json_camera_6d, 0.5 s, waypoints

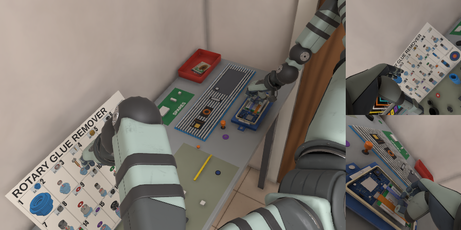R 314 -49 1196, 10 69 72, -76 -41 50, 0, tips 15 30 91, 16 46 92, 6 38 54, -8 35 48. L -135 116 679, 11 70 71, 83 32 -45, 81, tips 13 10 103, 18 -89 104, 3 -89 105, -11 -90 102. Base. Camera 879, -11 -69 -71
{"right": {"position": [0.314, -0.049, 1.196], "rotation": [-0.641, 0.598, -0.481, -0.760, -0.411, 0.503], "gripper": 0.000, "thumb": [0.015, 0.030, 0.091], "index": [0.016, 0.046, 0.092], "middle": [0.006, 0.038, 0.054], "ring": [-0.008, 0.035, 0.048]}, "left": {"position": [-0.135, 0.116, 0.679], "rotation": [0.541, -0.642, 0.544, 0.834, 0.323, -0.448], "gripper": 0.081, "thumb": [0.013, 0.010, 0.103], "index": [0.018, -0.089, 0.104], "middle": [0.003, -0.089, 0.105], "ring": [-0.011, -0.090, 0.102]}, "base": [0.000, 0.000, 0.000]}

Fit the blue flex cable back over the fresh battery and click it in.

{"right": {"position": [0.314, -0.044, 1.202], "rotation": [-0.640, 0.600, -0.480, -0.761, -0.410, 0.503], "gripper": 0.000, "thumb": [0.015, 0.032, 0.090], "index": [0.016, 0.044, 0.091], "middle": [0.006, 0.037, 0.056], "ring": [-0.008, 0.034, 0.051]}, "left": {"position": [-0.135, 0.116, 0.679], "rotation": [0.541, -0.642, 0.544, 0.834, 0.324, -0.447], "gripper": 0.081, "thumb": [0.013, 0.010, 0.103], "index": [0.018, -0.089, 0.104], "middle": [0.003, -0.089, 0.105], "ring": [-0.011, -0.090, 0.102]}, "base": [-0.001, 0.000, 0.001]}
